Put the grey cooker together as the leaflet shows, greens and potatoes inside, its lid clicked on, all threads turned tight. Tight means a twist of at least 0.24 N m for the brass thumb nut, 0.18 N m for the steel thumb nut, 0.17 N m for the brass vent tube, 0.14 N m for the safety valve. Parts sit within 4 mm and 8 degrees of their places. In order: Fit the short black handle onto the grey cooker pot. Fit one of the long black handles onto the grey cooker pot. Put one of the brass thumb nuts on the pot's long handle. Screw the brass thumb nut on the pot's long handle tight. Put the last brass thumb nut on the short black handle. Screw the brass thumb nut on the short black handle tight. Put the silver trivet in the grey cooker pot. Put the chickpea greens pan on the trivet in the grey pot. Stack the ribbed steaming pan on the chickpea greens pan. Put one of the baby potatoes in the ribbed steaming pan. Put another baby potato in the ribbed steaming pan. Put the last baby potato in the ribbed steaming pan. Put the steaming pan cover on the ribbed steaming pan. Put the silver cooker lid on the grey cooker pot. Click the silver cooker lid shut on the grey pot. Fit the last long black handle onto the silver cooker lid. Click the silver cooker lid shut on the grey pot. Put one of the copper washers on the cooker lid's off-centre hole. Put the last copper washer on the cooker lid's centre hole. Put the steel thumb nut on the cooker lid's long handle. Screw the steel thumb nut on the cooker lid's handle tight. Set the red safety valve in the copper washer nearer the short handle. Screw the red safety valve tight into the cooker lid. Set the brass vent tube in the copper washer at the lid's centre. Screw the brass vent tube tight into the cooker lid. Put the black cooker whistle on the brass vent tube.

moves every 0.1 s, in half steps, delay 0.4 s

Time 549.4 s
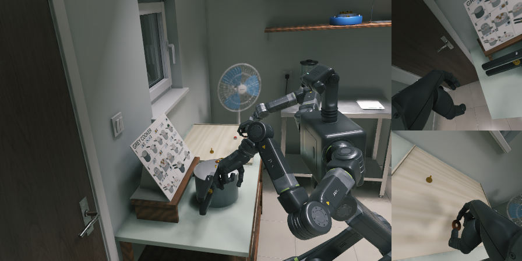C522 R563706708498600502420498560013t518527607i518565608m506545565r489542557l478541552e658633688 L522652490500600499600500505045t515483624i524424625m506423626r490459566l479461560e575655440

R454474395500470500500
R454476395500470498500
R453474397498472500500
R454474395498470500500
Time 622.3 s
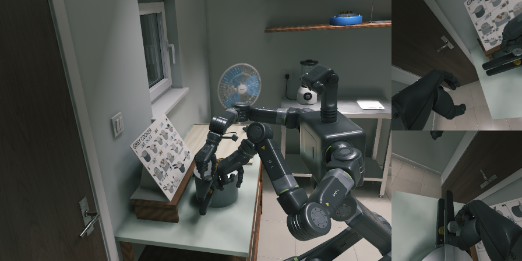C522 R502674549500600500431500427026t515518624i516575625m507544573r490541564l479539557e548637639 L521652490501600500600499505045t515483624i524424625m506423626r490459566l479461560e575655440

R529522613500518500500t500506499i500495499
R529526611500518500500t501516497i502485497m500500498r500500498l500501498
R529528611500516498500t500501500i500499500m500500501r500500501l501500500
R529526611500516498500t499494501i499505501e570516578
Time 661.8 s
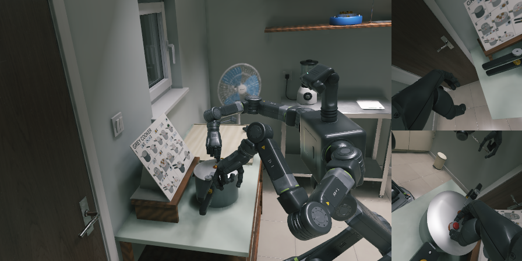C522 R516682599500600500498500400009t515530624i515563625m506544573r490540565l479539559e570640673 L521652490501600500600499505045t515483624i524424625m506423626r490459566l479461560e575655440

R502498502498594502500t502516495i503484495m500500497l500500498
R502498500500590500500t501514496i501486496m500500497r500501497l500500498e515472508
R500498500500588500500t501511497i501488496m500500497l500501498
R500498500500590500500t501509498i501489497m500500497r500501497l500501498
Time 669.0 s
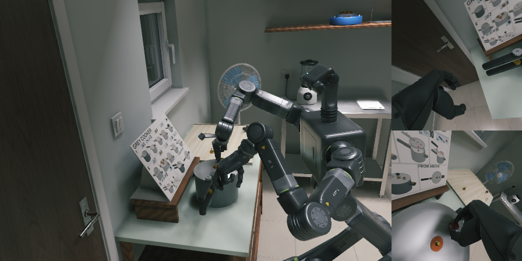C522 R515682599500600500491500600009t513529624i515562625m507545563r490543556l478542551e555612639 L521652490501600500600499505045t515483624i524424625m506423626r490459566l479461560e575655440

R502498500498412500500t501498500i500502500e526484548
R502498500498388500500t501496500i500505500m500499503r500499502l500499501
R502498500500378500500i500505500m500499506r500497504l501498505e545492585
R502498502500378500500m500500507r500498506l500499504
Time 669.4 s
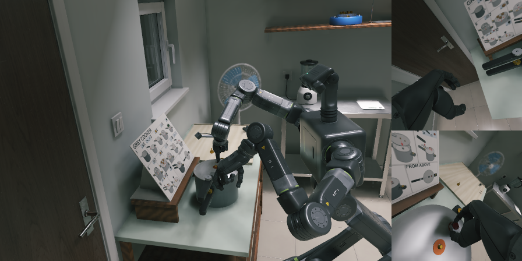C522 R515682599500600500494500600013t514527624i515565626m507545563r490543556l478542551e555609635 L521652490501600500600500505045t515483624i524424625m506423626r490459566l479461560e575655440

R504498503498378500500m500500506r500499503l500499503e559520601
R504498501498382500500m499500505r500500502l500500502
R504498501498388502500r500500502e561538589
R502498500498396502500m500500502l501500502
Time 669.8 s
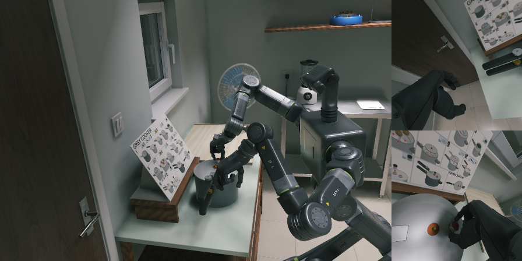C522 R515682598500600500425500566018t515523624i515570626m507543567r490541559l478540554e561607648 L521652490500600500600500505045t515483624i524424625m506423626r490459566l479461560e575655440

R502498502498408502500r500500502
R500498502498418500500m500500501r500500502l500500502e529526536
R500498500498424500500r500500502l500500502
R500496500498424500500r500500502e505544521
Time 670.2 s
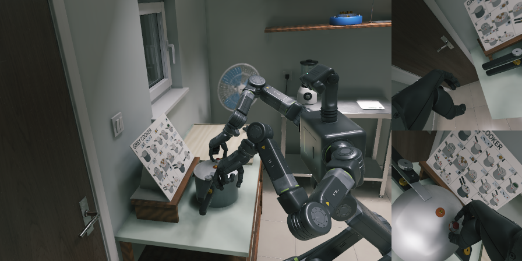C522 R516682598501600501400501490019t515523624i516571626m506543573r490541563l478540556e573613667 L521652490500600500600500505045t515483624i524424625m506423626r490459566l479461560e575655440

R502498500498424502500e495568520
R502498502498422500500l501499501e482580512
R502498502500416500500e469584494
R502498502500404500500
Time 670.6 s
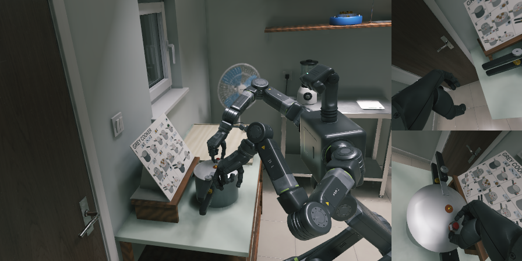C522 R515682598500600501423501437019t515523624i516571626m506543574r490541565l478540559e579618675 L521652490501600500600499505045t515483624i524424625m506423626r490459566l479461560e575655440

R502500500498414500500
R502496498498450502500
hold
hold
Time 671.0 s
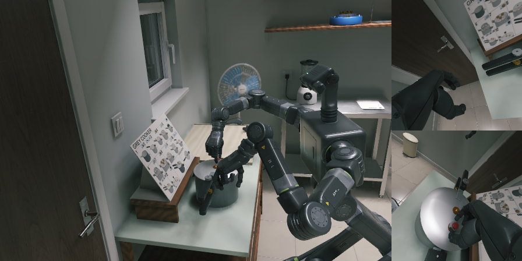C522 R515682599500600501469501405019t515523624i516571626m506543574r490540566l479539560e576633677 L521652490500600500600500505045t515483624i524424625m506423626r490459566l479461560e575655440

R502498500500500500500
hold
hold
hold
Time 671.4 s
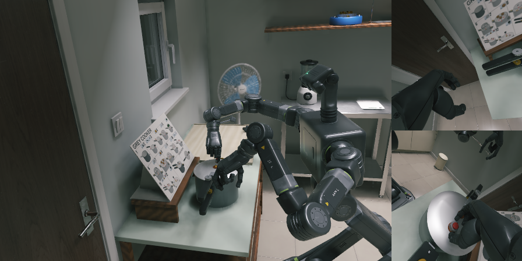C522 R516682599500600500500500400019t515523624i516571626m506543574r490540566l479539560e570638673 L521652490501600500600499505045t515483624i524424625m506423626r490459566l479461560e575655440

hold
hold
R502498500500514500500
R502498500500530500500
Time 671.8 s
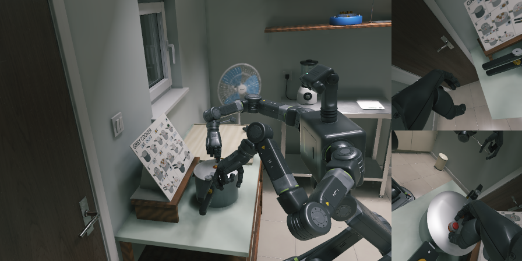C522 R515682599500600500500500400019t515523624i516571626m506543574r490540566l479539560e570638673 L521652490501600500600499505045t515483624i524424625m506423626r490459566l479461560e575655440

R502498500502550500500
R504500501502566500500
R502498500500572500500
R502498500498572500500
R502498498498558502500
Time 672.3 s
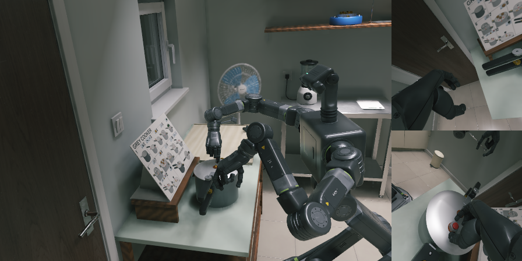C522 R515682598500600500490500400019t515523624i516571626m506543574r490540566l479539560e572638674 L521652490501600500600499505045t515483624i524424625m506423626r490459566l479461560e575655440

R502498498500540502500t500502501i499497500
R502498500500520500500t500504501i500494500
Ri500494500
R504498503t500505500i500494500
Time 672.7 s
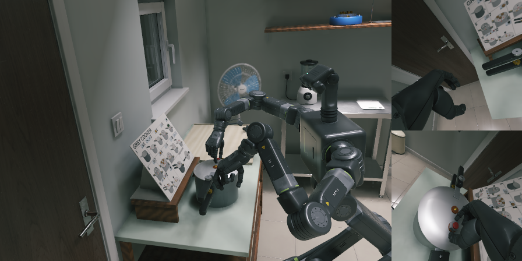C522 R515682599501600500445500416019t515523624i516571626m506543574r490540566l479539560e577635679 L521652490501600500600500505045t515483624i524424625m506423626r490459566l479461560e575655440

Rt500506500
Rt500504499i500495499l500500499
Rt501512496i502486495m500500498r500500498l500500498
Rm500500497r500500497l501500497
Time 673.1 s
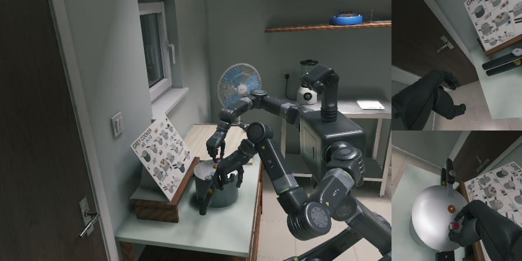C522 R515682598500600500431500428014t515526625i515566626m506543574r490540566l479539560e578634679 L521652490501600500600499505045t515483624i524424625m506423626r490459566l479461560e575655440

R502498500t501512496i502485495m500500497r500500497
R502498500500504500500t502520493i504478492m500500497r500500497l501500497
R502496500500510500500t502527490i505472488m500500497r500500497
R502496500500516500500t503527489i506471487m500500497r500500497l500500497
R504496501500520500500t503528489i505470487m500500497r500500497
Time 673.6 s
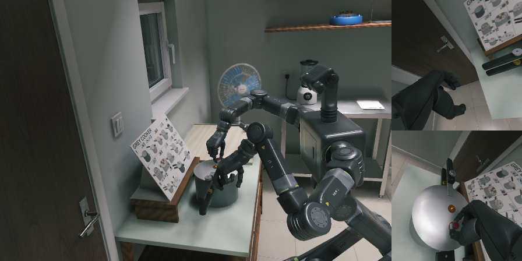C522 R515682599500600500431500428008t515530624i515564625m506543572r490540564l479539558e579634679 L521652490501600500600499505045t515483624i524424625m506423626r490459566l479461560e575655440

R502496500502522500500i505471487m500500497l500501498
R502498502502524500500t505526490i505472488m500500497r500501497l500501498
R502498502500524500500t506524491i505475490m500500497
R502496502500522500500t506521493i503478492l500501499e496488497
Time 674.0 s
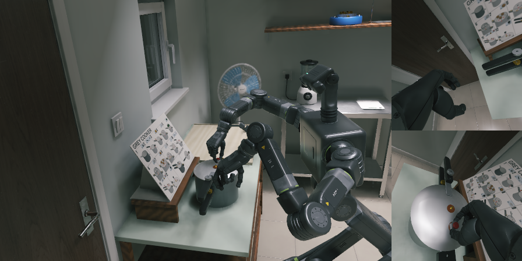C522 R515682599500600499427500432007t515531624i516563625m506544569r490540561l479539555e579634679 L521652490501600500600499505045t515483624i524424625m506423626r490459566l479461560e575655440

R502498500500516500500t506519494i501480493m500501498r500501499l500501499
R502498502500510500500t507517494i501481493
R502498502500498500500t508517495i502482494m500501499r499501499l500501499
Rt509517495r499501499
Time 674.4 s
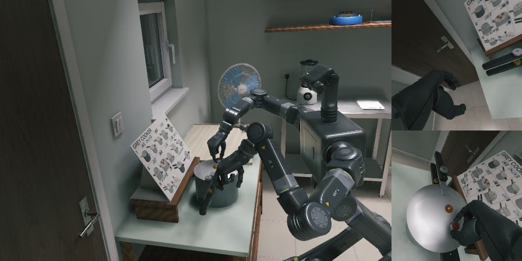C522 R516682598500600500417500445007t512531624i518563625m506544565r490541557l479540552e578633679 L521652490501600500600500505045t515483624i524424625m506423626r490459566l479461560e575655440

Ri502483494
hold
hold
R502498502500504500500
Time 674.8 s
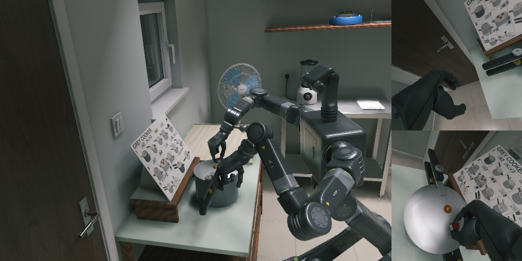C522 R516682598500600500413500450008t511530624i516563625m506545563r490542557l478541551e578632678 L521652490501600500600499505045t515483624i524424625m506423626r490459566l479461560e575655440

R502498502500510500500
R504498503500512500500
R502498502500512500500t510518494r500501500
hold
